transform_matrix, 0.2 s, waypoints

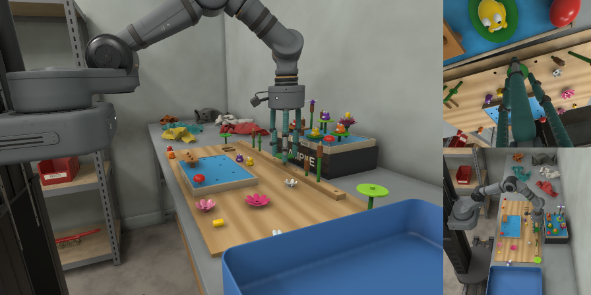R 616 15 58, 0 0 -100, 47 -88 0, 52. Base. Camera 220 -595 279, 30 92 -26, 95 -32 -5
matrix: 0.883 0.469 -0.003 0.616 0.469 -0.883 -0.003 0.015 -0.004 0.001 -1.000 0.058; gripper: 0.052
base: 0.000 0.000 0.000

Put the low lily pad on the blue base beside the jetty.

matrix: 0.879 0.477 -0.004 0.579 0.477 -0.879 -0.004 0.019 -0.005 0.001 -1.000 0.071; gripper: 0.046
